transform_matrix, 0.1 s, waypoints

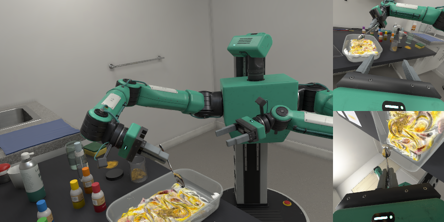R 652 -372 145, -2 85 -53, -42 -49 -77, 7. L 476 -188 121, 32 -93 -16, -95 -33 0, 80. Camera 1289 -248 480, -94 -15 -29, -12 99 -10
right matrix: 0.907 -0.420 -0.020 0.652 -0.207 -0.487 0.848 -0.372 -0.366 -0.766 -0.529 0.145; gripper: 0.007
left matrix: 0.050 -0.945 0.322 0.476 -0.157 -0.326 -0.932 -0.188 0.986 -0.004 -0.164 0.121; gripper: 0.080

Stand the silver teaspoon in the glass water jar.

right matrix: 0.913 -0.409 -0.011 0.648 -0.210 -0.493 0.844 -0.382 -0.351 -0.768 -0.536 0.160; gripper: 0.000
left matrix: 0.045 -0.947 0.319 0.476 -0.155 -0.322 -0.934 -0.188 0.987 -0.007 -0.161 0.121
